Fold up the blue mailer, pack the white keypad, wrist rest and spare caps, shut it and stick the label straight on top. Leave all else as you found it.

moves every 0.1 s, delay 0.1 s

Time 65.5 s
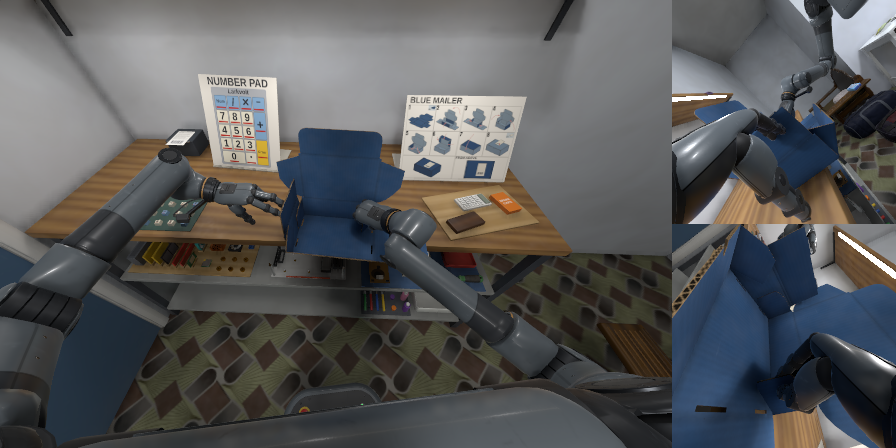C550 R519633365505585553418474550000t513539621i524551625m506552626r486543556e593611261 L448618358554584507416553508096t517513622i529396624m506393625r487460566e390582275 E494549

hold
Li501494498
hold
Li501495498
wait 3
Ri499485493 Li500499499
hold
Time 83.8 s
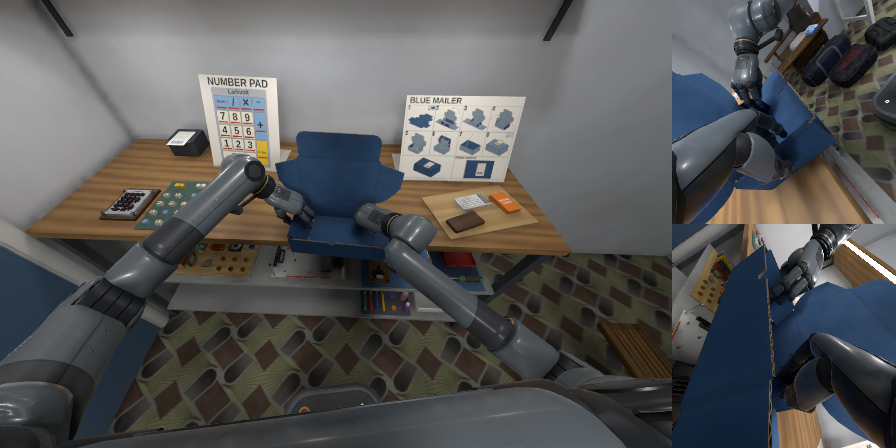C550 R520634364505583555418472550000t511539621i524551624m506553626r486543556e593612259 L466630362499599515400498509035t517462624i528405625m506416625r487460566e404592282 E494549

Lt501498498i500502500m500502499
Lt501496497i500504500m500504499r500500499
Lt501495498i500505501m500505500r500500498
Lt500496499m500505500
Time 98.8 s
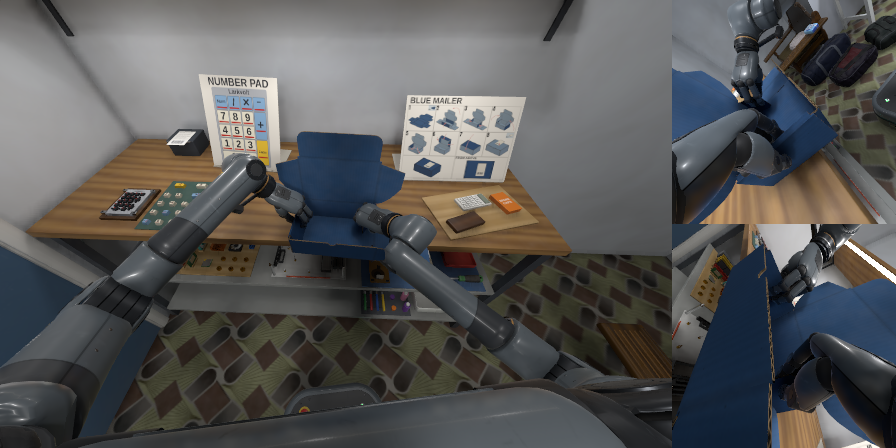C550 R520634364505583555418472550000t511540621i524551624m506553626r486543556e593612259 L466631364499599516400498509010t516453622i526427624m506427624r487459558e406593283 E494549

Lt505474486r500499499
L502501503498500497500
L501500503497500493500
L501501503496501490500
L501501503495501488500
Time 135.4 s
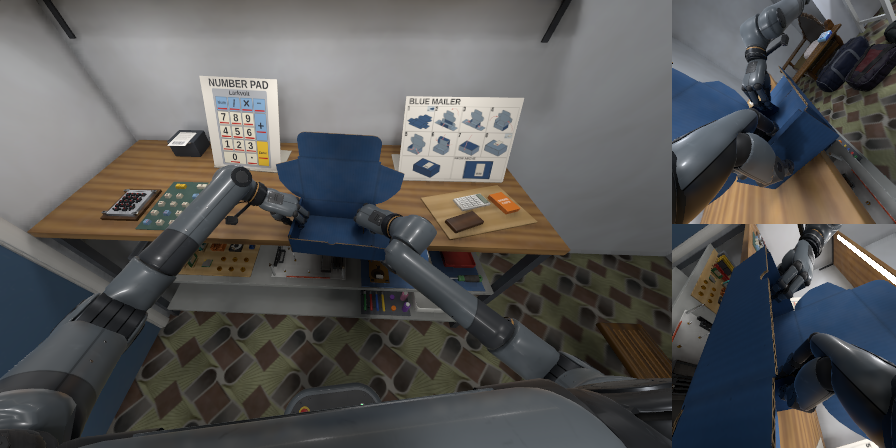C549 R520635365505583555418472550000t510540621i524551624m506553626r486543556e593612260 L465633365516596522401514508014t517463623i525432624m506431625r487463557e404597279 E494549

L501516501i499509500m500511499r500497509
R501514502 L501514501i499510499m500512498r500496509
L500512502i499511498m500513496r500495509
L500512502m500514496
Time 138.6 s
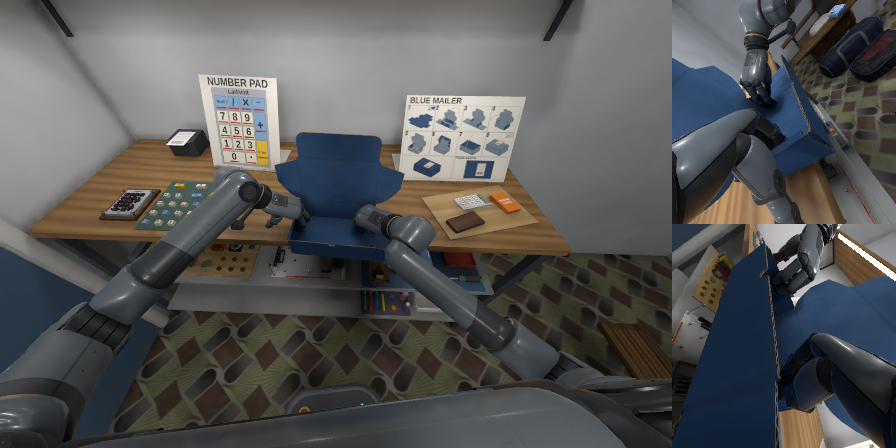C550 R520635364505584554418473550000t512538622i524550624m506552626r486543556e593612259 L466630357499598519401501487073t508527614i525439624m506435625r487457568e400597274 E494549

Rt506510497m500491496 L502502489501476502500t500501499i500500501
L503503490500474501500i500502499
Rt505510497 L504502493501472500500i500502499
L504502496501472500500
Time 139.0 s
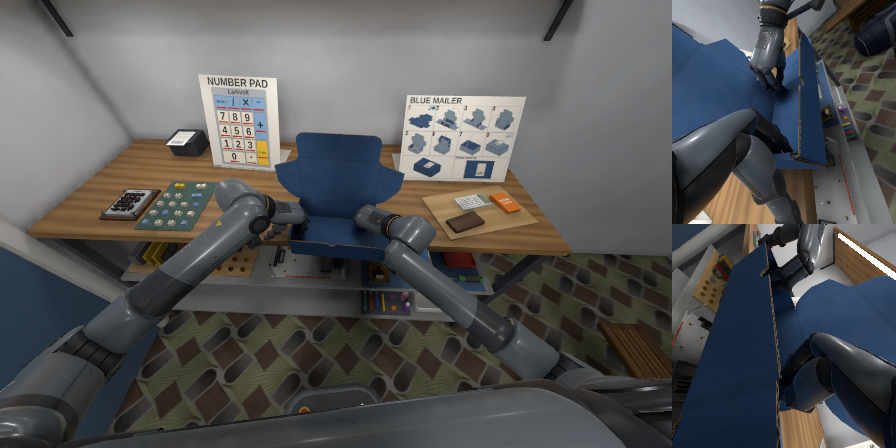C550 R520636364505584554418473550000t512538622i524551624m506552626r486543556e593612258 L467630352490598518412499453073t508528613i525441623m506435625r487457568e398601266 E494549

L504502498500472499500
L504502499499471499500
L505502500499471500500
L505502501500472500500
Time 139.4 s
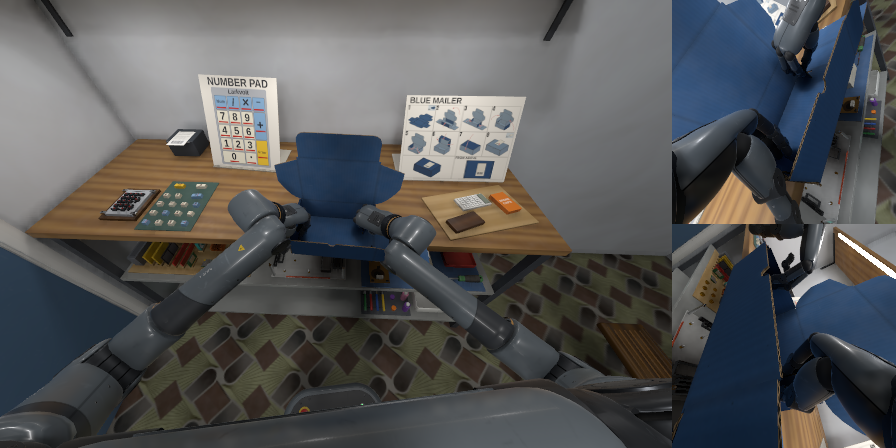C550 R520636364505584554418473550000t512538622i524550624m506552626r486543556e593612258 L469630351485598512439500421073t508528613i525442623m506435625r487457568e404608262 E494549

L504502502500475500500
L503502502500478500500
L502502502500482500500
Rt504510497i500494498 L501502502500486500500
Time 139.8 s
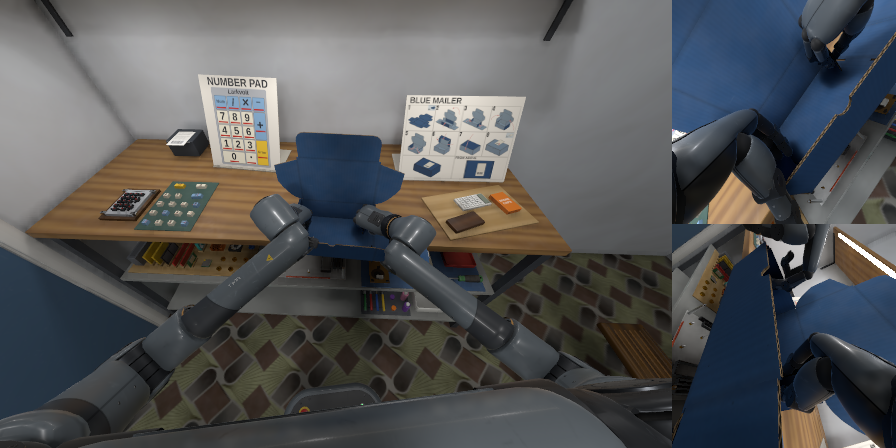C550 R520636364505584554418473550000t512538622i524550624m506552626r486543556e592612258 L471630351482598506471500404072t508528613i525442623m506437625r487457568e414613263 E494549

hold
hold
L499501500499499500500
hold
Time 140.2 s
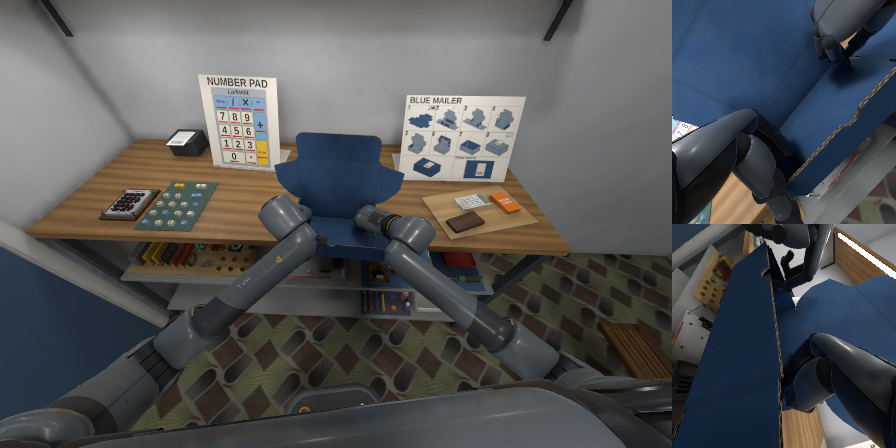C550 R520636364505584554418473550000t512538622i524551625m506552626r486543556e593612258 L471631351481598504479500402071t508528613i525442623m506437624r487457568e417614264 E494549

hold
Rt505513496i499492497m500489495 L499502503
R500509501t506522491i499488494m500485491r500500501 L499502505
R500510501t506526488i499485493m500483490 L499501506
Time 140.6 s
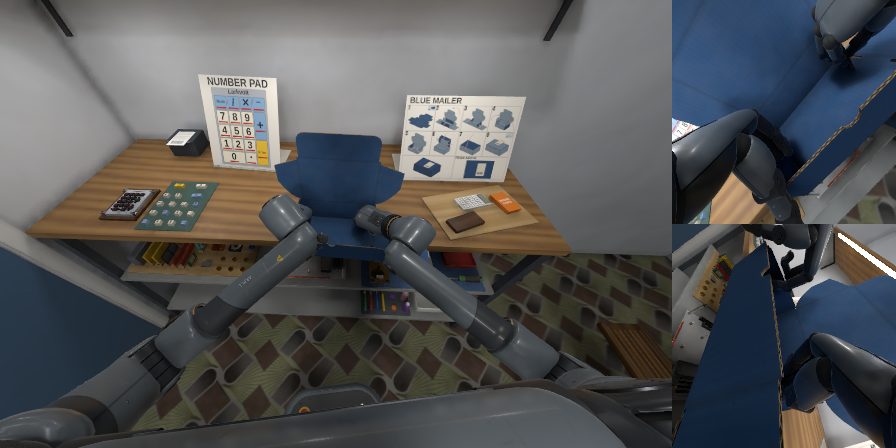C550 R520636364505584554418473550000t512538622i524551625m506552626r486543556e593612258 L472631352481598504480500402070t508528613i525442623m506439624r487457568e417614265 E494549

Rt507526488m500483490 L499501507
R501511501 L500501508
Rr500500499 L500501508
R501512501 L500501508
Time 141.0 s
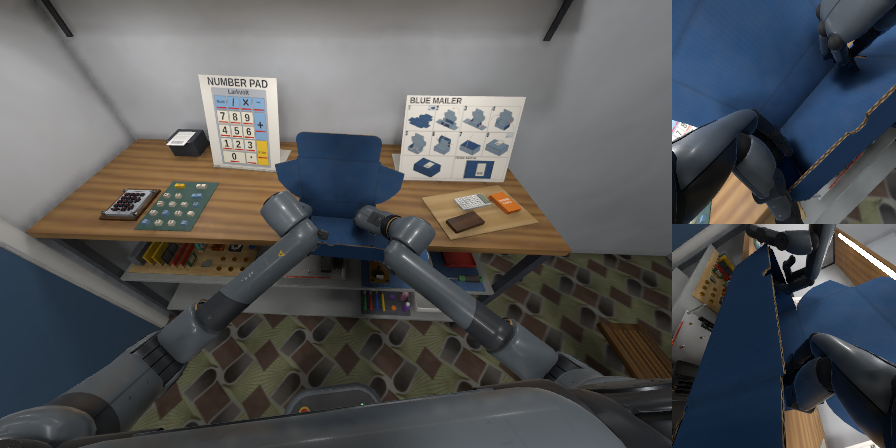C550 R519636364505584554418473550000t511539621i524551625m506552626r486543557e592612258 L472631354481598503480500402069t508528613i525442623m506441623r487457568e418613266 E494549

L500502508t500499501
L500502508t500497502
L500501508
L500501508
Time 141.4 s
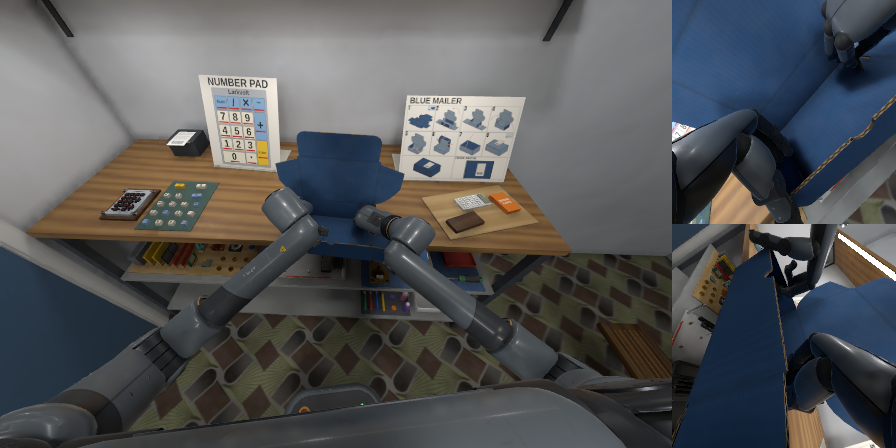C550 R519636364505584554418472550000t511539621i524551625m506552626r486543556e592612259 L472631357481598503480500402069t508527614i525442623m506441623r487457568e419613268 E494549

L501502507
L500502505
hold
hold
hold
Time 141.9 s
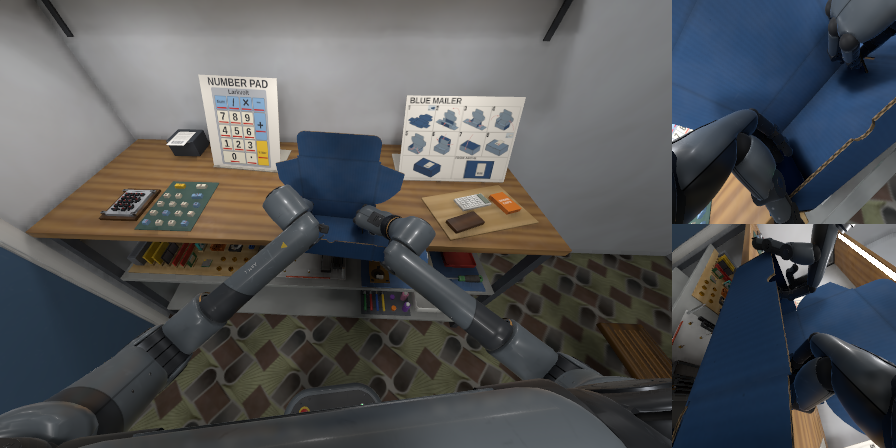C550 R520636364505584554418472550000t511539621i524551625m506552626r486543556e592612259 L472631358481598504480500402067t508525615i525442623m506441623r487457568e419612270 E494549

L500503503500500501500
L499504503
L499505503
L499506503500501501500
L499507503
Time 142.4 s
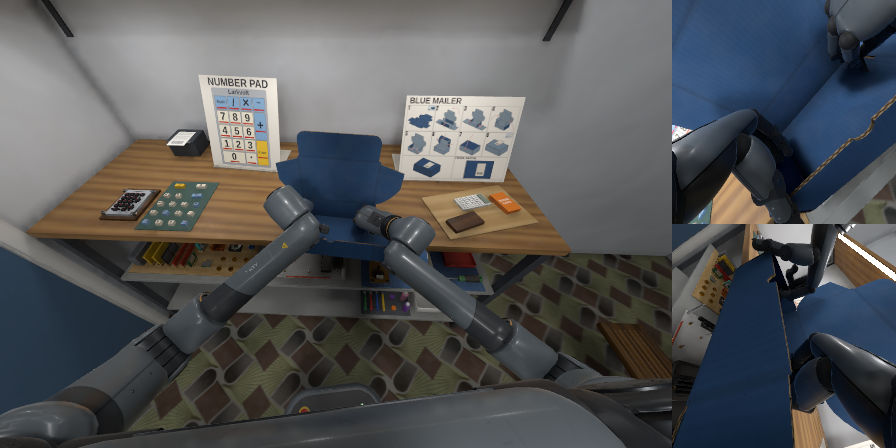C550 R519636364505584554418472550000t511539621i524551625m506552626r486543556e592612259 L472631358481598504480500402067t508526615i525442623m506442623r487457568e419612270 E494549

L498508503500501501500
L498509503500501501500
L498510503500501501500
L498510503500501501500
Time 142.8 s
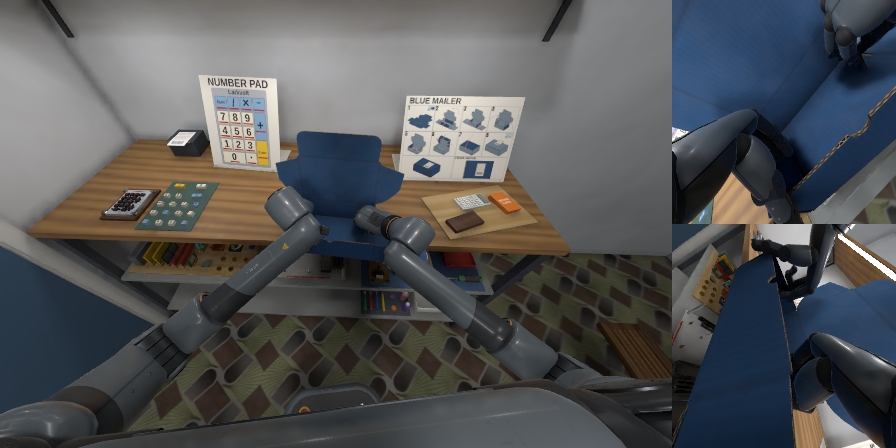C549 R519636364505584554418472550000t511539621i524551624m506552626r486543556e592612259 L472632359479598505478500402068t507526614i525442623m506441623r487457568e419612270 E494549

L498511503
hold
hold
Rt509525489m500482490 L498512504
L498513504498501501500
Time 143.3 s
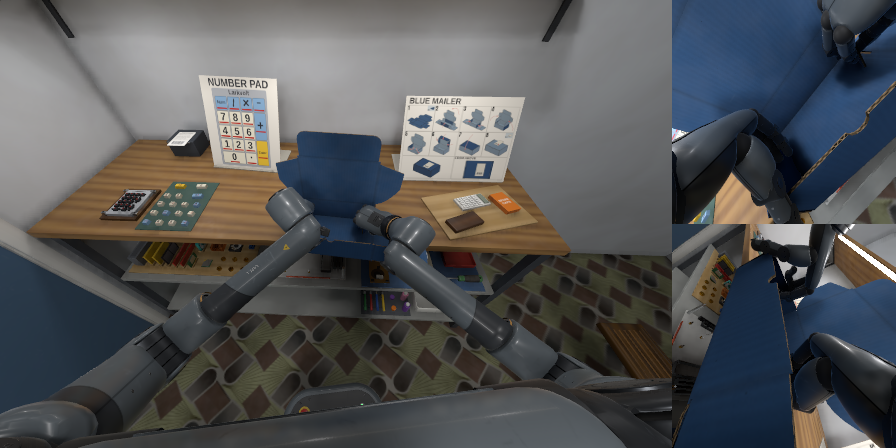C549 R520636364505584555418472550000t511539621i524551624m506552626r486543556e592612259 L472632359478597505478500402068t507527614i525442623m506441623r487457568e419612270 E494549

L498515503
R499512502 L498517503497500501500
L498518503496500501500
L498520503
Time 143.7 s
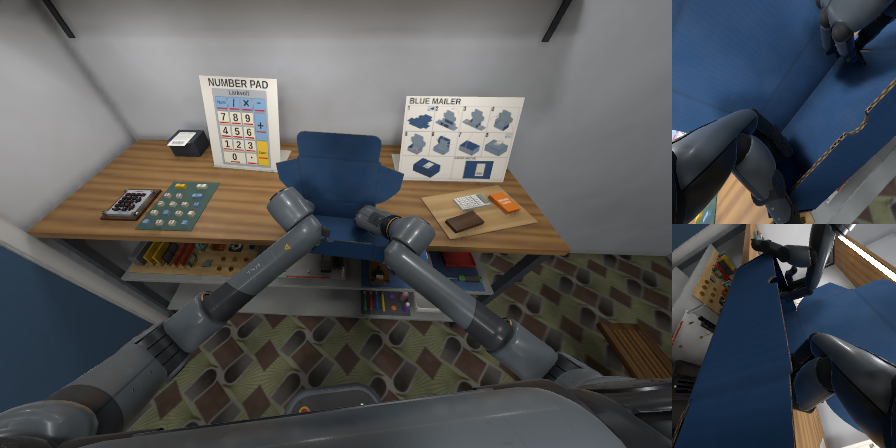C549 R520636365505584555418472550000t512539621i524551624m506553626r486543556e592612260 L472632359476597505478499402068t507527614i525442623m506441623r487457568e419612271 E494549

L497521503495501501500
L497523503494501501500
L497525503494500501500
L497526503494501501500
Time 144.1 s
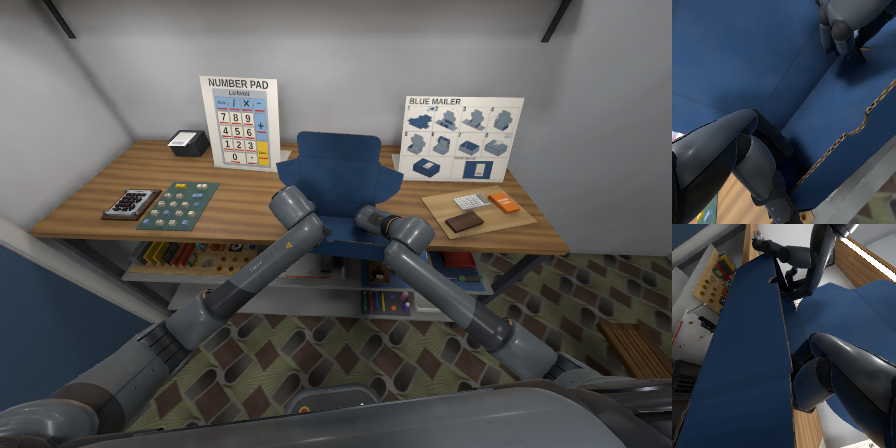C549 R520636365505584555418472550000t512539621i524550624m506553626r486543556e592612260 L472632360475597504478498402068t507527614i525442623m506441623r487457568e420611273 E494549

L497527503493501501500
L497527503493501501500
hold
hold
hold
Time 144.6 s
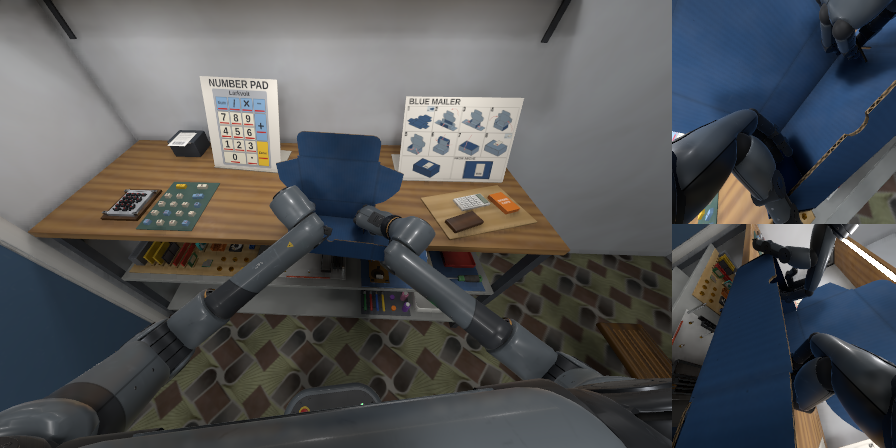C549 R520636365505583555418472550000t511539621i524550624m506553626r486543556e592612260 L472632360475597504478498402068t507527614i525442623m506441623r487457568e420611273 E494549

R499511503
R499510503 L497527503493501500500
hold
R498509504 L497527502493501499500
R498508504
R499507504 L498527502492501499500
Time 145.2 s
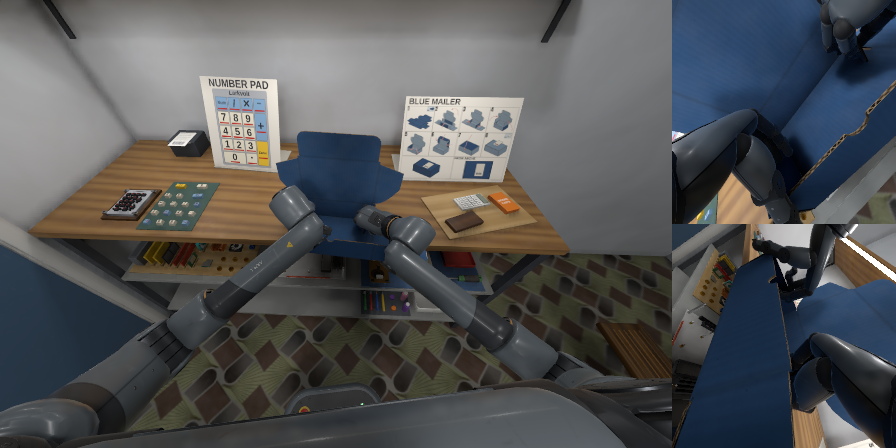C549 R520636365505584554418473550000t512539621i524550624m506553626r486543556e592612260 L472632360475597504478498402068t507527614i525442623m506441623r487457568e420611273 E494549

R499506504
L498527502493501499500
R499506505
hold
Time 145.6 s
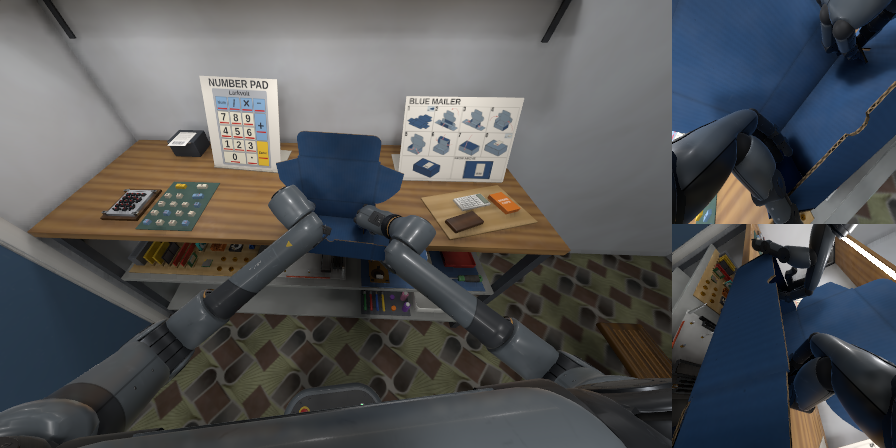C549 R520636365505584554418473550000t512539622i524550624m506553626r486543556e592612260 L472632360476597503478498403068t507527614i525442623m506441623r487457568e420611273 E494549

hold
R499505505498500500500
R499504505
R499503506497500501500
R499502506497500501500
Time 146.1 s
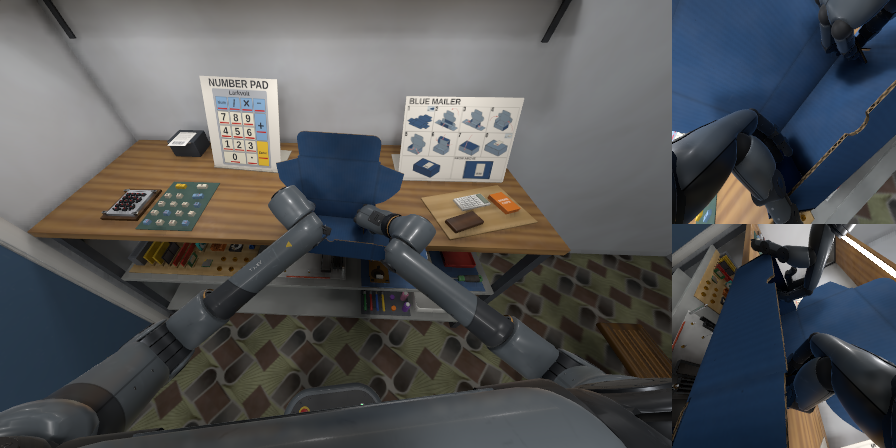C549 R520636365505585553418473550000t512539622i524550624m506552626r486543556e593612261 L472632360476597503478498403068t507527614i525442623m506441623r487457568e420611273 E494549

R500501506497500500500
R500500506497500500500
hold
R499502505
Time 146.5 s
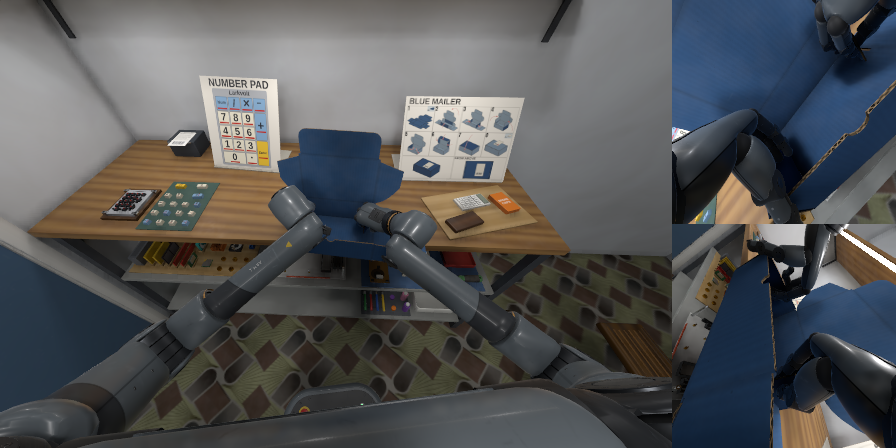C549 R520635365505586550418475551000t512539622i524550624m506552626r486543556e594611263 L472632360476597503478498403068t507527614i525442623m506441623r487457568e420611272 E494549

R499503505
hold
Rt507526489i499486494m500482489
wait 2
L498527501
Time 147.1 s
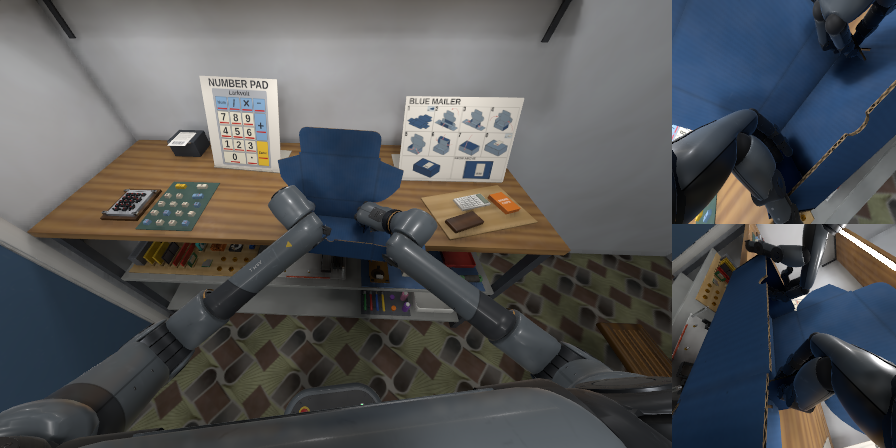C549 R520635365505587550418475551000t512538622i524550625m506552626r486543556e594610263 L472632360476597503478498403068t507527614i525442623m506441623r487457568e420611272 E494549

L498527501492501498500
R499505504500500500500
L498527501492500498500
R499505504500500500500 L498527501492500498500
R499505504501500500500 L498527501492501498500
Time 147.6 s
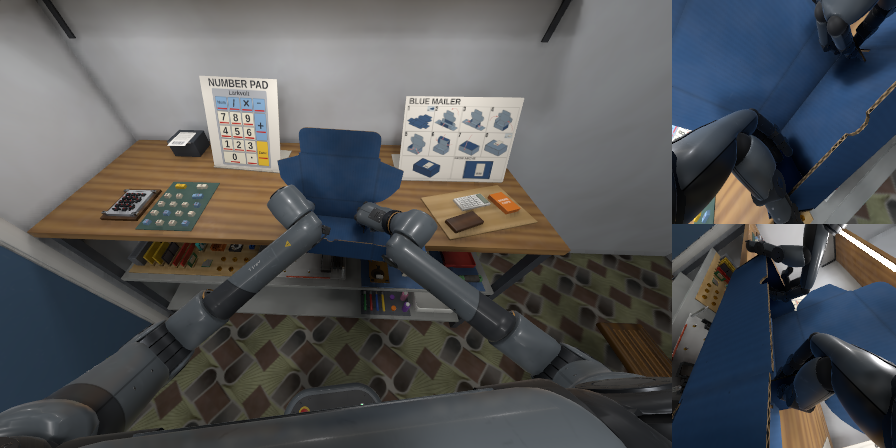C549 R520635365504586550418474551000t512538622i524550625m506552626r486543556e593611263 L472632360477597503478498403068t508527614i525442623m506441623r487457568e420611272 E494549

R499506504 L498527500491501497500
hold
R499505504
hold
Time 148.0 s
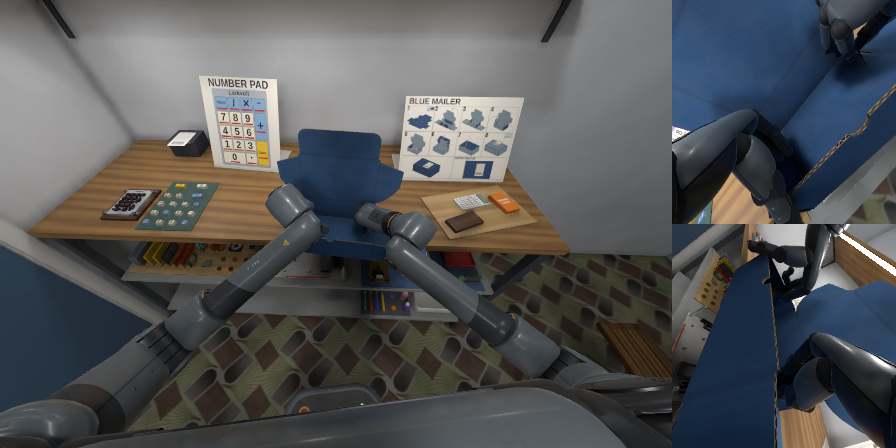C549 R520635365504586552418473551000t512538622i524550625m506552626r486543556e593611262 L472632360478598502477497403068t508527614i525442623m506441623r487457568e420612272 E494549

hold
L498524500
L498520500493500499500
L499516500494500499500
L499511499495500499500
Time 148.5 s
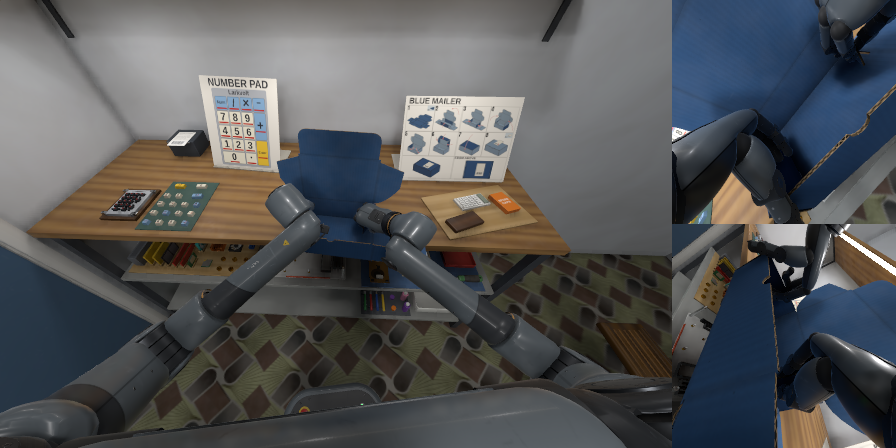C549 R520635365504586552418473551000t512538622i524550625m506552626r486543556e593611261 L472632359478598502477497403068t508526614i525442623m506441623r487457568e420611271 E494549

L499506499496500499500
L500502500498500499500
R501504502500500499500 L500501500500500500500
L500501500501500500500
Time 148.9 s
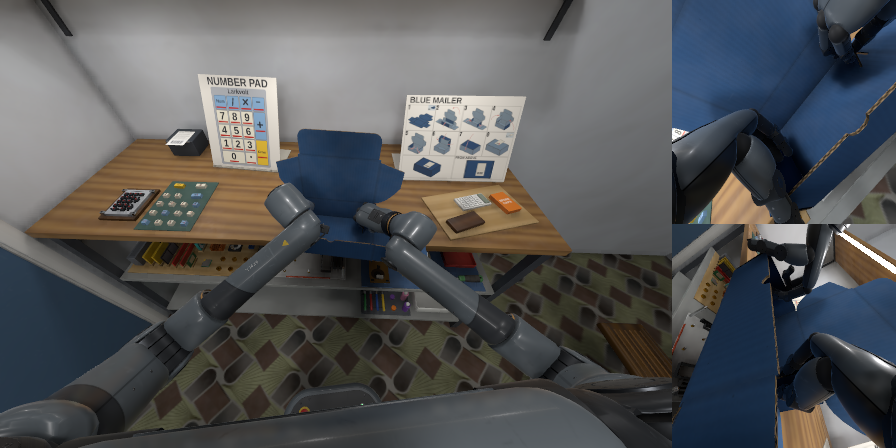C550 R520635364504586551418474551000t512538622i524550625m506552626r486543556e593611260 L472631358478598502477497403068t508525615i525442623m506440623r487457569e420611270 E494549

L499501500500500500500
Rt506526488i499486494 L499501500498500500500
L499504500497500500500t500499501r500500501
L499506500497500500500
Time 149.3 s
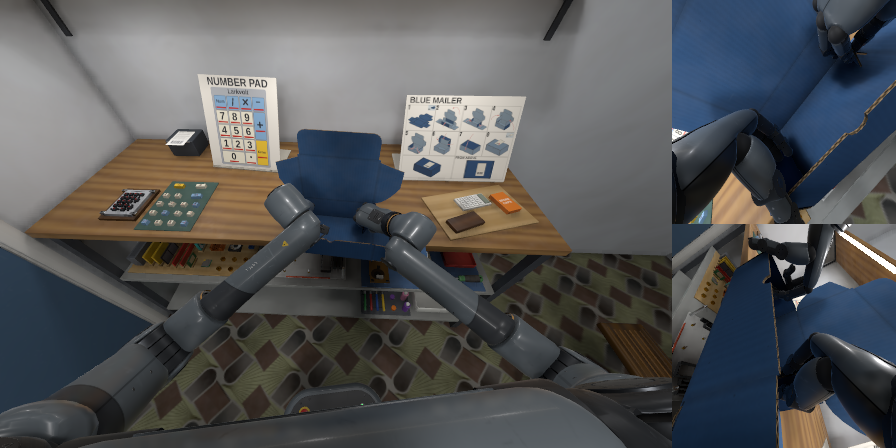C550 R520635364505585552418474551000t512538622i524550625m506552626r486543556e593611260 L472631357478598501477496403068t508525615i525442623m506439624r487457568e420611270 E494549

L499509500497500500500
R501504502 L498512500496500500500
L498515500
L498518500
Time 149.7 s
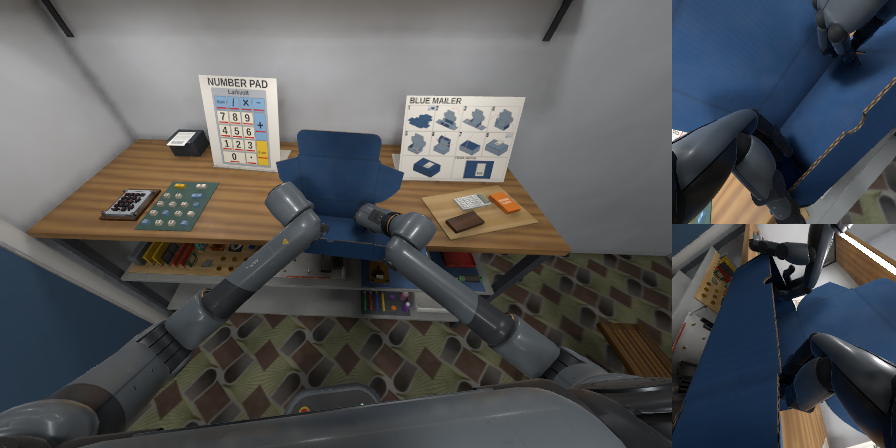C550 R520636364505585552418474551000t511538622i524550625m506552626r486543556e593611261 L472631358478597500477494403065t508523617i525442623m506440624r487457569e420611271 E494549

L497521500495500499500
L497524500
L497525500
L497526500493499499500
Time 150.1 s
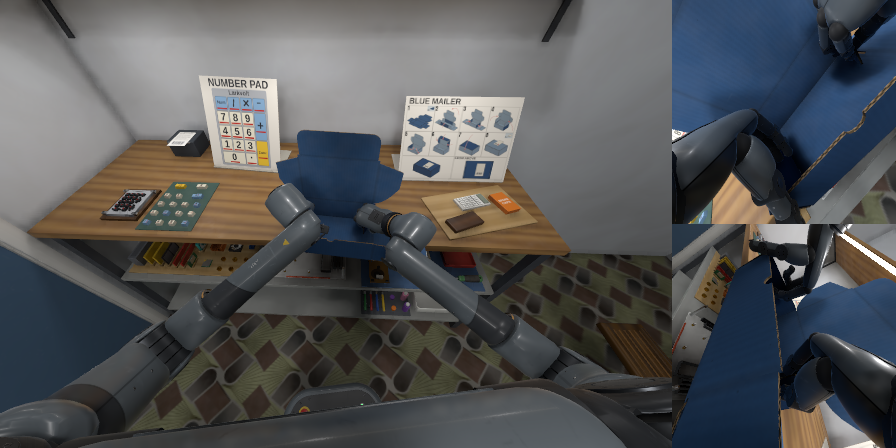C549 R520636365505585552418474551000t511538622i524550625m506552626r486543556e593611261 L472632359477597501477496403066t508524616i525442623m506440623r487457569e420612272 E494549

hold
hold
Lt500504498
Lt500506496
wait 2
Lt500500501
hold
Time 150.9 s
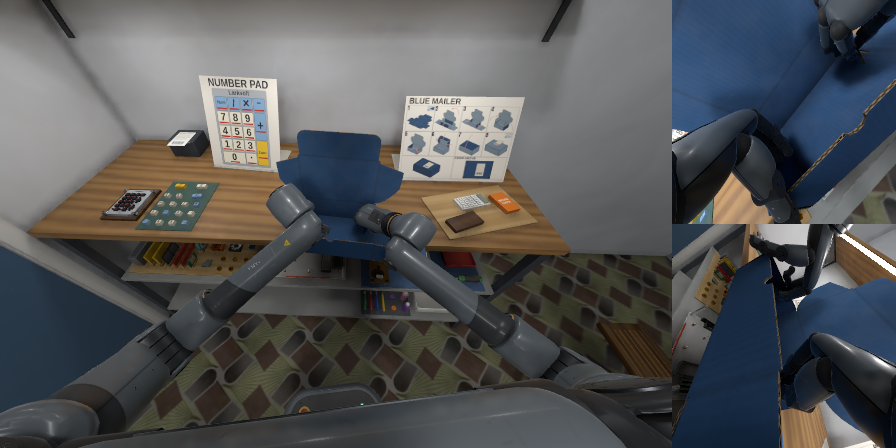C549 R520636365505585552418474551000t511538622i524550625m506552626r486543556e593611261 L472632359477597502477496403072t507530612i525442623m506440623r487457569e420612272 E494549

hold
hold
hold
L497524499493500499500
R499503505499500500500 L497521500
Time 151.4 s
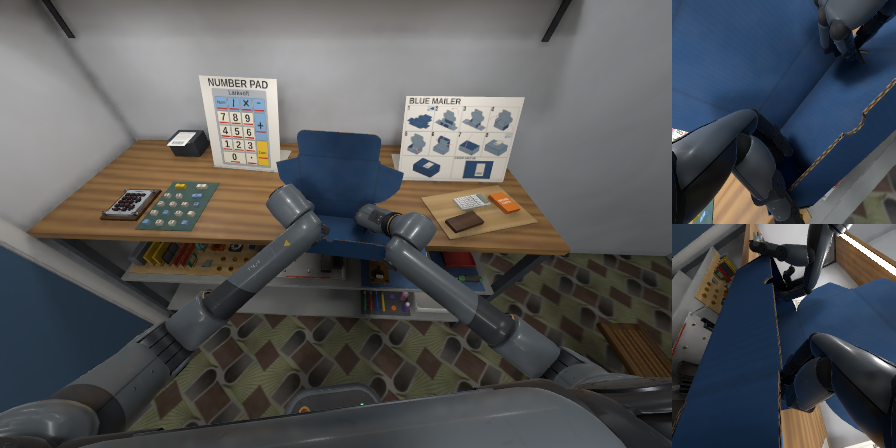C549 R520636365505585552418474551000t511538622i524550625m506552626r486543556e593611261 L472632359477597502477497403066t507524616i525442623m506440623r487457570e420612272 E494549

L498518500494500500500
R500502505498500500500 L498515500495500500500t500505497
L498512501496500500500t500505496
L498509501497500501500t500505497
